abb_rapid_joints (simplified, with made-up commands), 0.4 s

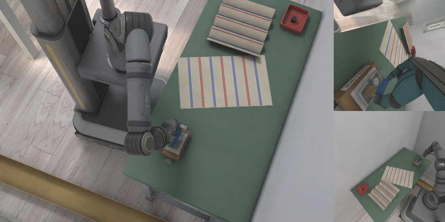R joints 39 27 -32 86 -132 -98 13, 334 -301 71, 41 -7 -91, 14 99 -1, 23, tips 13 14 105, 12 63 105, 5 37 53. Torso joints 354. Base. Camera 380 -620 1150, -9 34 -94, 96 27 1
MoveAbsJ [39.4,26.5,-32.1,86.3,-131.5,-98.4,13.2], v10, fine, tool0;
g_MoveTo 23.4;
Set_thumb [13.3,14.1,104.8];
Set_index [12.2,62.8,105.5];
Set_middle [5.1,37.5,53.3];
Set_torso [353.6];
Set_base [0.0,0.0,0.0];

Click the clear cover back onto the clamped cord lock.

MoveAbsJ [39.7,25.6,-32.4,83.4,-131.7,-101.4,15.5], v40, fine, tool0;
g_MoveTo 43.8;
Set_thumb [12.2,-1.6,104.8];
Set_index [12.4,78.7,105.5];
Set_middle [5.1,36.5,59.5];
Set_base [0.0,-0.2,0.0];
